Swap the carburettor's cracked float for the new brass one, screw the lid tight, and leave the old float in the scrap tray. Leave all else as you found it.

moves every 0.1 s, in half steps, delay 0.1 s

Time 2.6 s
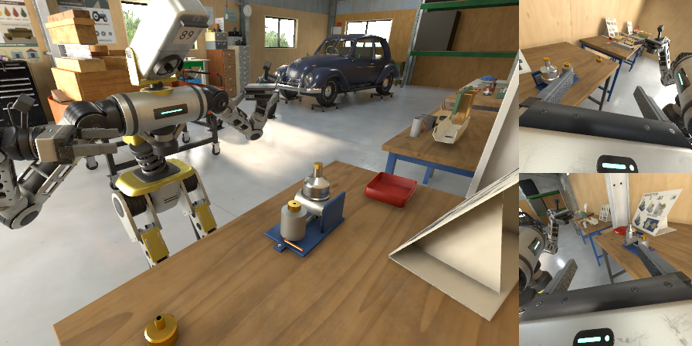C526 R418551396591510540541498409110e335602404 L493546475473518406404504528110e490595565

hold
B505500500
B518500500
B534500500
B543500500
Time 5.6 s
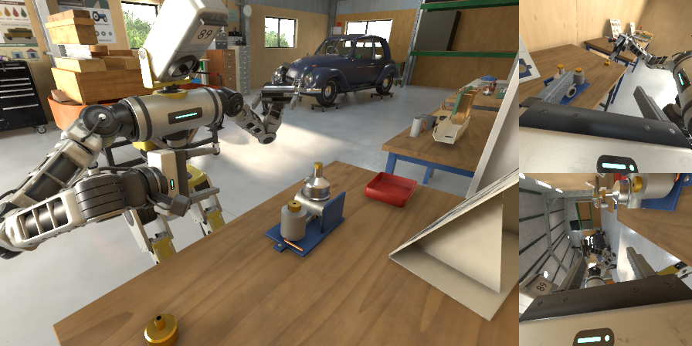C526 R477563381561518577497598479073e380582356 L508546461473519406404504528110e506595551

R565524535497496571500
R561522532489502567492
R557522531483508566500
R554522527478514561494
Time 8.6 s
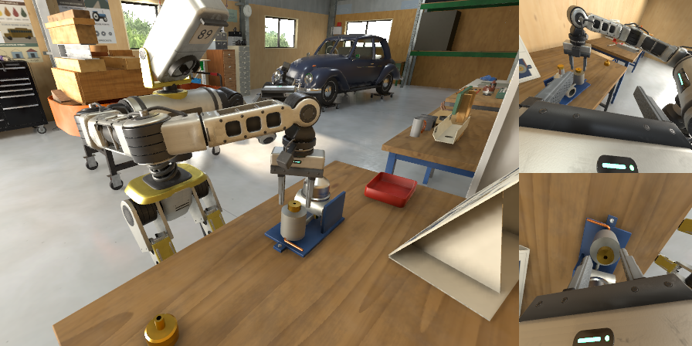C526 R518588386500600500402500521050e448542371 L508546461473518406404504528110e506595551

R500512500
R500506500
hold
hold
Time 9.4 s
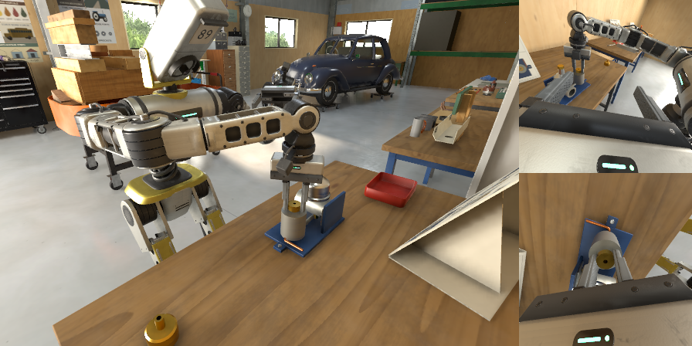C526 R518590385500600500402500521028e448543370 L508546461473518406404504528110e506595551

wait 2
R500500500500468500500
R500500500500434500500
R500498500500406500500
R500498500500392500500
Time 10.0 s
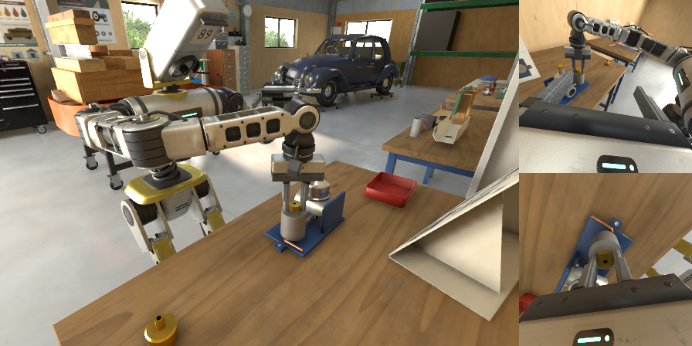C526 R518590385500600500401500490028e448543370 L508546461473518406404504528110e506595551

R500498500500386500500
R500498500500386500500
R500498500500386500500
R502498500500386500500
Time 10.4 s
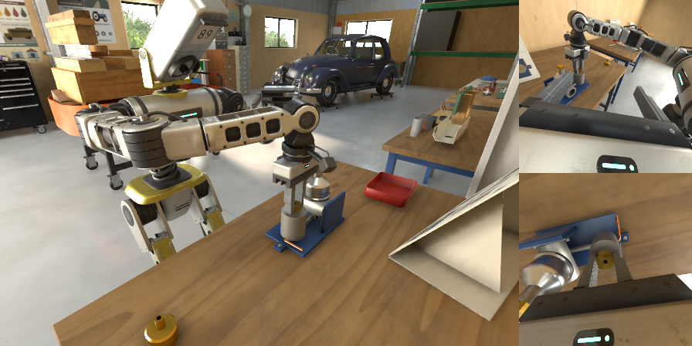C526 R518590385500600500441500419028e448544370 L508546461473518406404504528110e506595551

R502498500500386500500
R502498500500386500500
R502498500500384500500
R502496500500384500500
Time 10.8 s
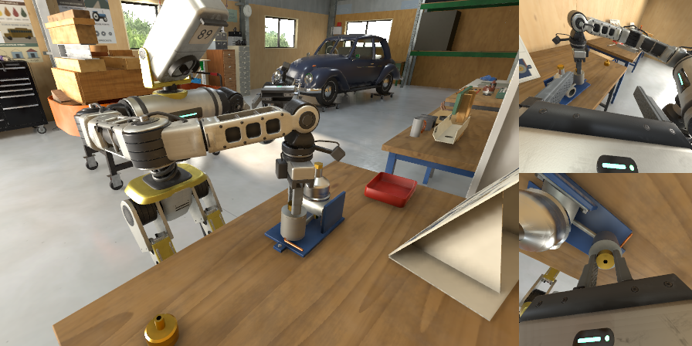C526 R518590385500600500532500405028e448544370 L508546461473518406404504528110e506595551

R502496500502386500500
R502496502502386500500
R500496500500386500500
R500496500500386500500
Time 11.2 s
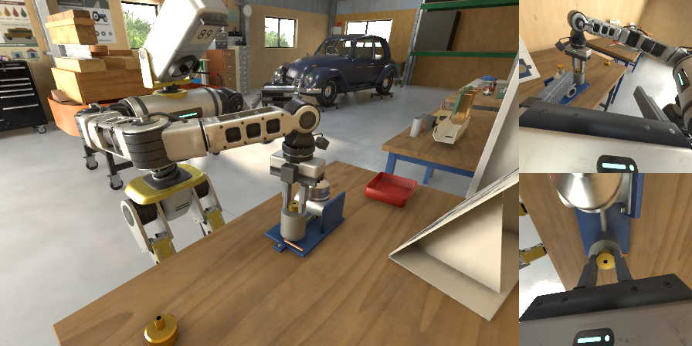C526 R518590385500600500587500452028e448544370 L508546461473518406404504528110e506595551

R500496500500386500500
R502496502500386500500
R500496502500386500500
R500496502500384500500
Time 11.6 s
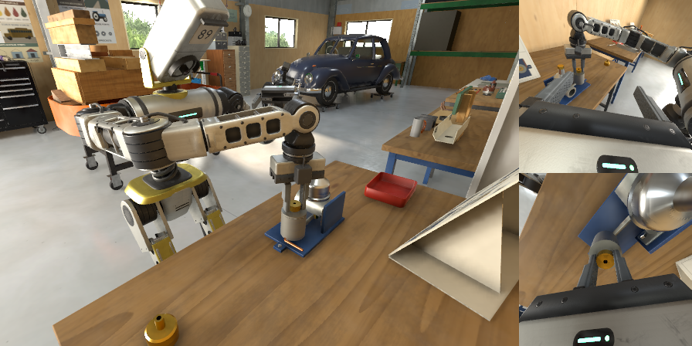C526 R518590385500600500594500533028e448544370 L508546461473518406404504528110e506595551

R500494500500384500500
R500494500500388500500
R500494500500402500500
R500494502500420500500
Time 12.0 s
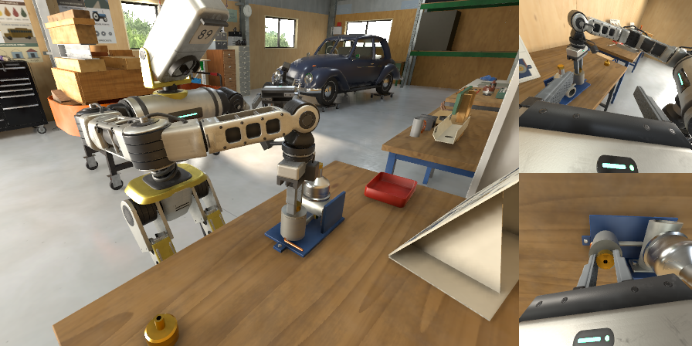C526 R518590385500600500532500595028e448544370 L508546461473518406404504528110e506595551

R500494502500452500500
hold
hold
hold
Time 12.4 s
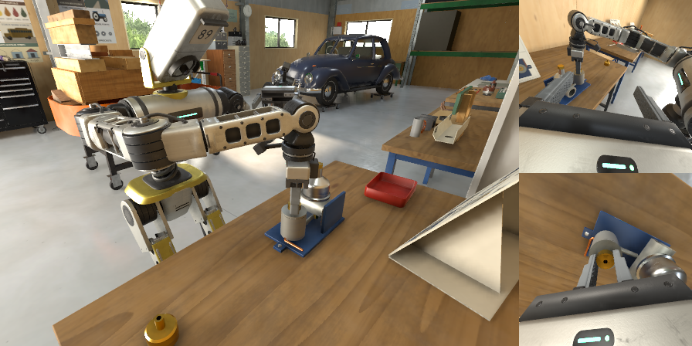C526 R518590385500600500511500599028e448544370 L508546461473519406404504528110e506595551

R500500500
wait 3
R500500500500500500510
R500500500500500500509
hold
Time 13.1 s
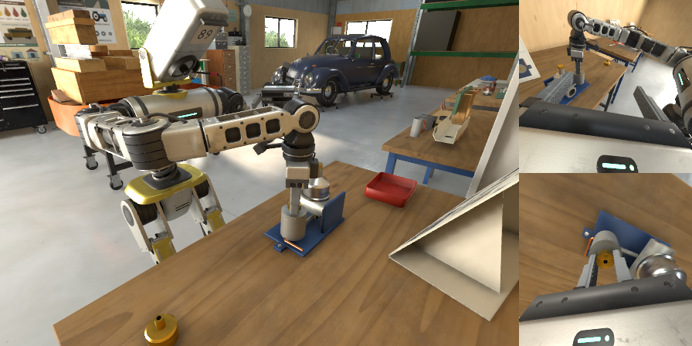C526 R518590385500600500511500599038e448544370 L508546461473518406404504528110e505595551

hold
R500500500500512500500
R500498502500544500500
R500496502500576500500
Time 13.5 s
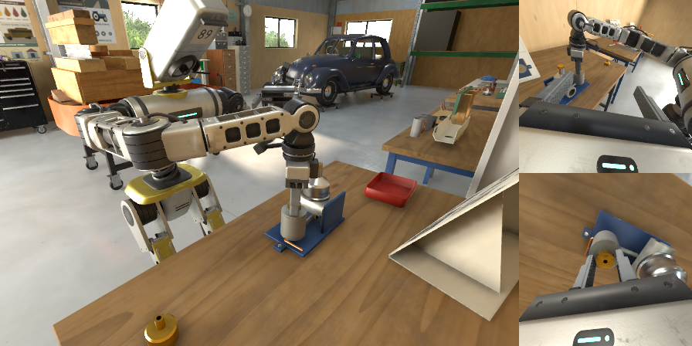C526 R518590385500600500514500599037e448544370 L508546461473518406404504528110e505595551

R500496500500600500500
R500500500500614500500
R500500500500620500500
R500500500500622500500
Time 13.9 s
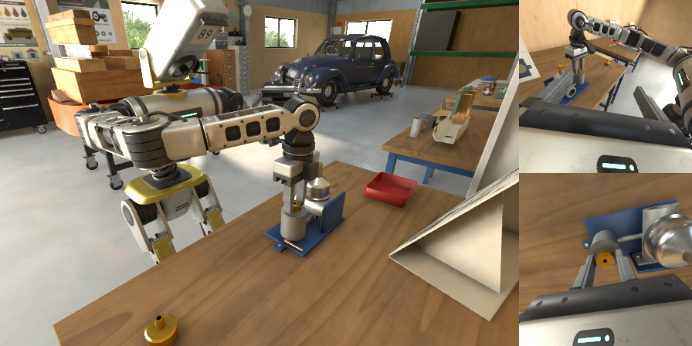C526 R518589386500600500574500567037e448544370 L508546461473518406404504528110e505595551

R500500500500622500500
R500502500500622500500
R500500500500620498500
R500500500500620498500
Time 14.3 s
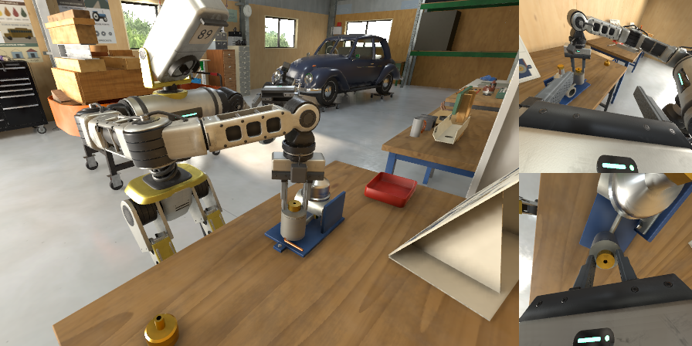C526 R518590386500600500596500473037e448544370 L508546461473518406404504528110e506595551

R498500500500622500500
R500502500500622500500
R500500500500620500500
R500500500500620500500
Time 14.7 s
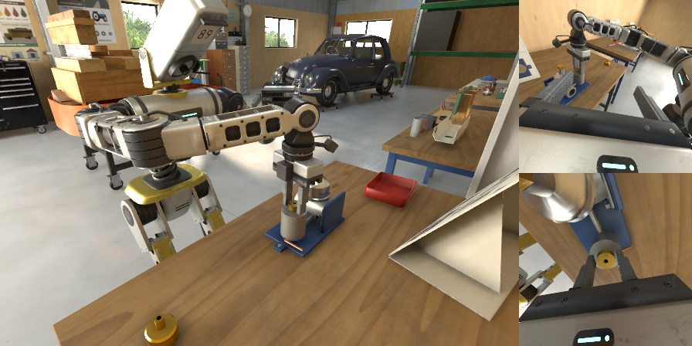C526 R518590386500600500549500413037e448543370 L508546461473518406404504528110e506595551

R500500500500622500500
R500500500500622500500
R500500500500620500500
R500500500500620500500
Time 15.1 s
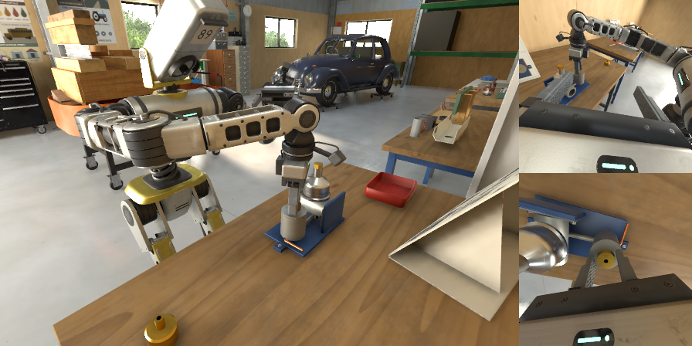C526 R518590386500600500452500412037e448543370 L508546461473518406404504528110e506595551

R500502500500622500500
R500502500500622500500
R500500500500620500500
R500500500500620500500
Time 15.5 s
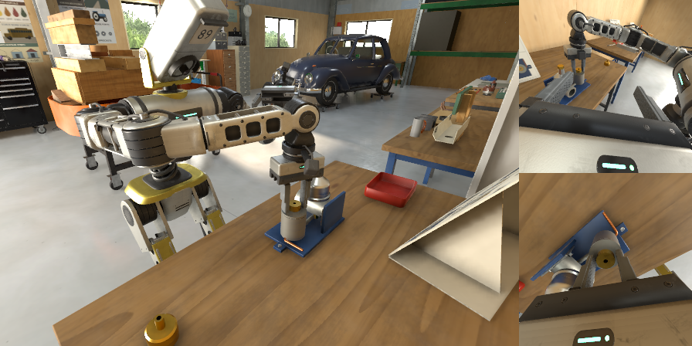C526 R518590386500600500402500483037e448543370 L508546461473518406404504528110e506595551

R500500500500620500500
R500500500500616500500
R500500500500600500500
R500500500500574500463
